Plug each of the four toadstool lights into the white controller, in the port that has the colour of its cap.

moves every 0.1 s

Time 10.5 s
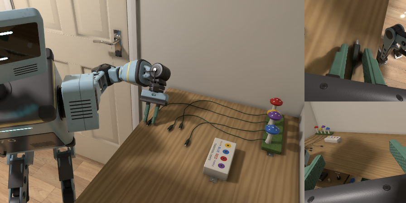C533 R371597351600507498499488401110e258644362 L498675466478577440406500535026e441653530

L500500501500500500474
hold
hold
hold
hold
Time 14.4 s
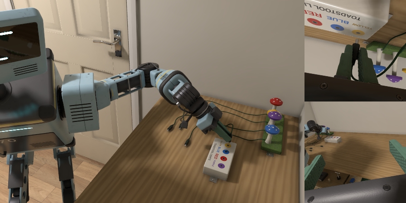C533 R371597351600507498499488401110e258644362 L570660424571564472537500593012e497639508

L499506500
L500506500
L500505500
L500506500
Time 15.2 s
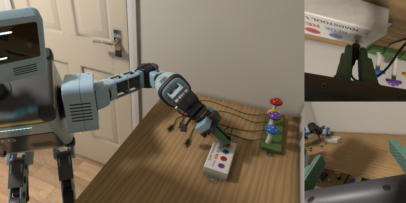C533 R371597351600506498499488401110e258644362 L569663424572563471537500593012e497640509

L500512500
L501513500
L501515500
L501515500
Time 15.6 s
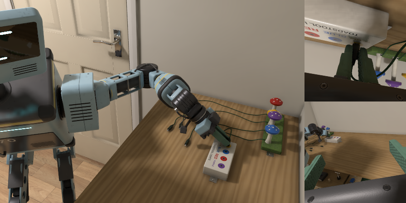C533 R371597351600506498499488401110e258644362 L569664424572563471537500593012e496641509

L501516500
L501518500
L501521500
L502502499500500501500
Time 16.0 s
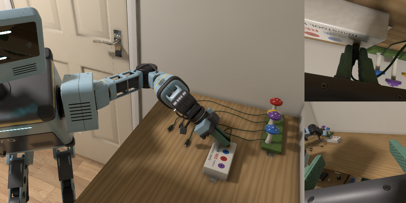C533 R370597351600506498499488401110e258644362 L569665424574560470537500593012e496641510

hold
hold
hold
hold
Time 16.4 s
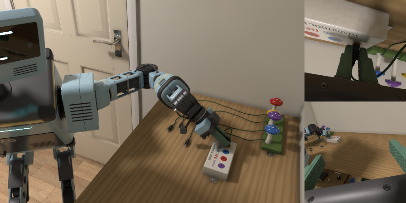C533 R371597351600507498499488401110e258644362 L569665424573561471537500593012e496641509

hold
L501501500
hold
hold
hold
L500500500
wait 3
L500500500500500500514
hold
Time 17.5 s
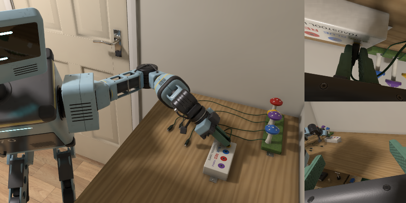C533 R371597351600507498499488401110e258644362 L569665424573562470537500593013e496641510

hold
hold
L499498501
L493491505
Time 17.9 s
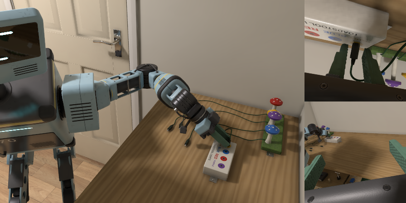C533 R371597351600507498499488401110e258644362 L569664425573562470537500593026e496641510

L485484510500498502500
L478481516497493511500
L474483521493487520500
L473487523491483526500
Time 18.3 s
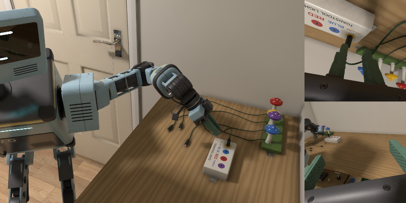C533 R371597351600507498499488401110e258644362 L559656432563573475524512596026e493640512

L474490525491482529500
L473493526491481530500
L473495527491481531500
L473497528491481531500
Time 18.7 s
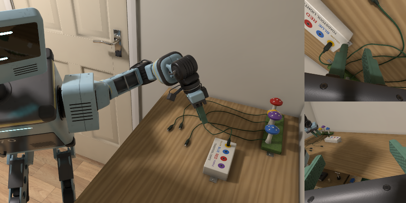C533 R371597351600507498499488401110e258644362 L548653443533592477488528595026e492640513

L473499528490481530500
L474501528491480530500e488498510
L475503528491481530500e482488514
L475505527491481530500e478490516
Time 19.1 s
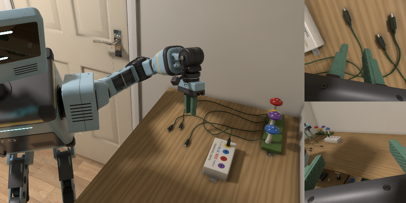C533 R371597351600507498499488401110e258644362 L537654455499595468449527582026e487638517

L475507526491481530500
L477511523491481530500
L479516520491482528500
L483521514493484525500e483508509
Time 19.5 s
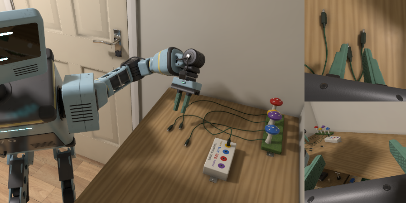C533 R371597351600507498499488401110e258644362 L527659464471583452421508561026e478640522

L488523507494488519500e485499508
L494515502497493510500e491495505
L498505501
hold
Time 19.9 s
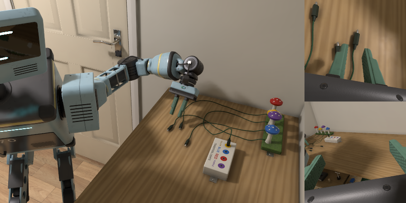C533 R371597351600507498499488401110e258644362 L525665465465576446416500554026e474640524

hold
L494508491500500500500
L488516482
L488518483
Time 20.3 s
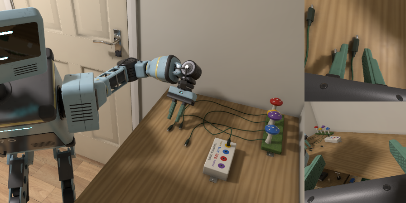C533 R371597351600507498499488401110e258644362 L521669461465576446416500554026e473642524

L492516488
L495513493
L497510496
L499508499
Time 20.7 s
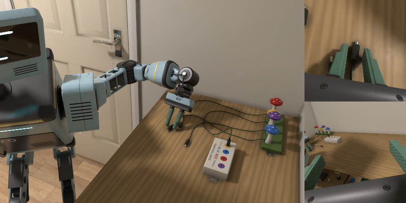C533 R371597351600507498499488401110e258644362 L520674458465576445416500554026e472645525

L500505500
L500503500
hold
hold
L500502500500500500475
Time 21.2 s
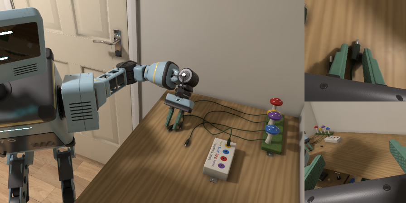C533 R371597351600507498499488401110e258644362 L520675458465576445416500554025e472645525

hold
hold
hold
L501495498501502498500
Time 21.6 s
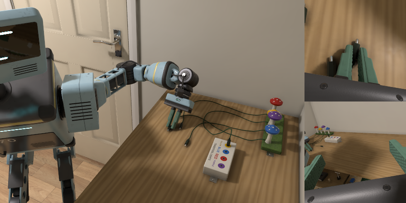C533 R371597351600507498499488401110e258644362 L520675458465576445416500554011e471646525

L503483497503505493500
L508473493505510485500
L513470488507515478500
L519473483508518473500
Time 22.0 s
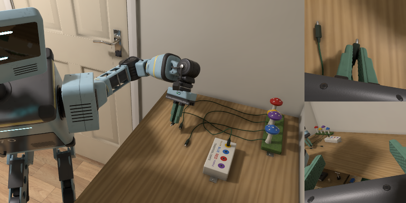C533 R371597351600507498499488401110e258644362 L524664454478588457428515568011e476640523

L523477479509519472500
L525480476509519472500
L527483474509519471500
L528486473508519471500
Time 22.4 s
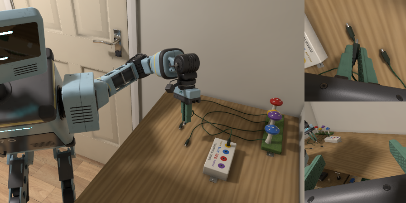C533 R371597351600507498499488401110e258644362 L533657445503596471456527586011e487634517

L529489472508519472500e524502481
L530491471509519472500e523505481
L531493470509519471500e521508481
L531495470509519471500e518509482
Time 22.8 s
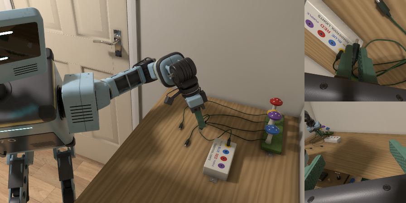C533 R371597351600507498499488401110e258644362 L546653433536591478494526597011e497635509

L531497470509519471500
L531501471509519471500e508508492
L530506472509519471500e505510494
L527511477507516477500e503509496
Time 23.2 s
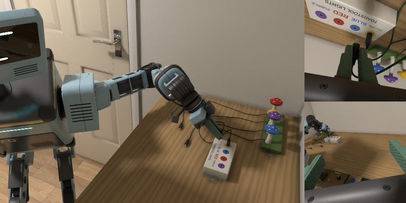C533 R371597351600507498499488401110e258644362 L561653419567569474533504594011e501638504

L521516484504509488500e503505496
L514514491501503496500e503501497
Le501500499
L501502500
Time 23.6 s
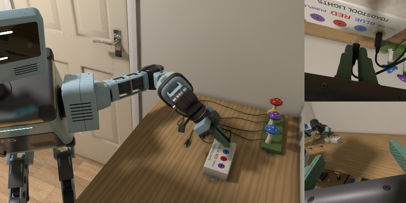C533 R371597351600507498499488401110e258644362 L566657415570565471538500593011e503639503

hold
hold
L500500500
L500501500
L500503501
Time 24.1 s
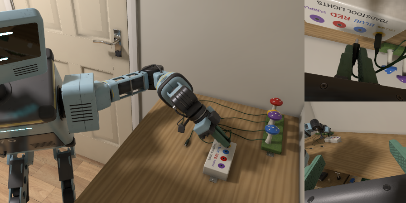C533 R371597351600507498499488401110e258644362 L566658416570565471538500593011e502639503

L500505501
L500505501
L500505501
L500505501
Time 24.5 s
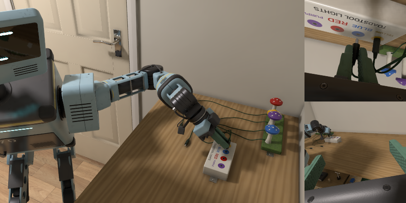C533 R371597351600507498499488401110e258644362 L566660416570565472538500593011e502639503

L500505500
L500505500
L500506500
L500506500
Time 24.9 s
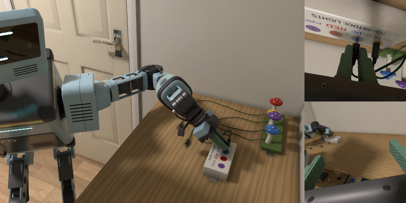C533 R371597351600507498499488401110e258644362 L566662416570565471538500593011e502640504

L500506500
L500508500
L500509500
L500510500501500501500
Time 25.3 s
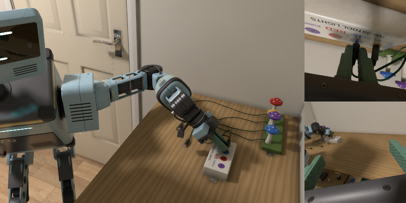C533 R371597351600506498499488401110e258644362 L566663416571564471538500593011e501640504

L500513500
L500514500
L501516500
L501515500
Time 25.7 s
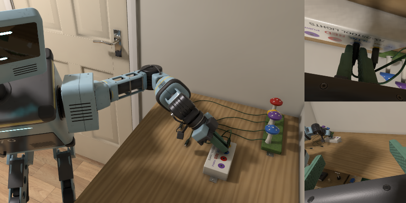C533 R371597351600506498499488401110e258644362 L566664416572563471538500593011e501640505

L501517500
L501520500
L502502499500500501500
hold
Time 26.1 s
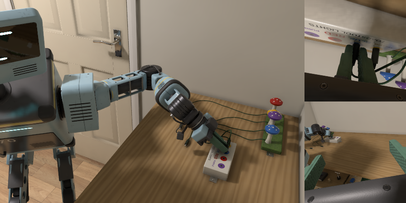C533 R371597351600507498499488401110e258644362 L566665416573562470538500593011e500641505

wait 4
L501501500
hold
hold
hold
L500500500
hold
hold
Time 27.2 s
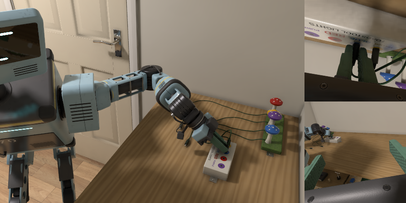C533 R371597351600507498499488401110e258644362 L566665416572563470538500593011e501641505

hold
hold
L500500500500500500515
hold
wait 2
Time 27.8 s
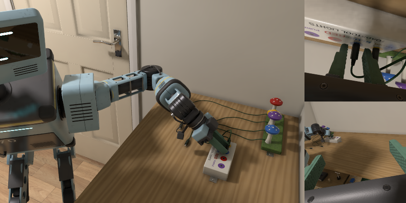C533 R371597351600507498499488401110e258644362 L566665416572563470538500593026e501641505

L497496502
L491488507
L485482514498497504500
L481481521495491511500
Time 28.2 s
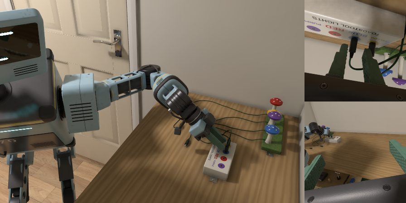C533 R371597351600507498499488401110e258644362 L562660419571564471536502593026e498641507

L480484526492486518500
L480488528490483523500
L481492529489481526500
L482494530488480527500
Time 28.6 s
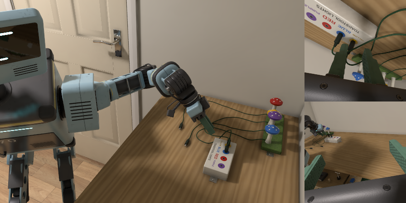C533 R371597351600507498499488401110e258644362 L554654431555580476510523597026e496642509

L483496531488479527500
L484498531488479526500
L484499531489480526500e487495512
L485500531489480526500e483489516
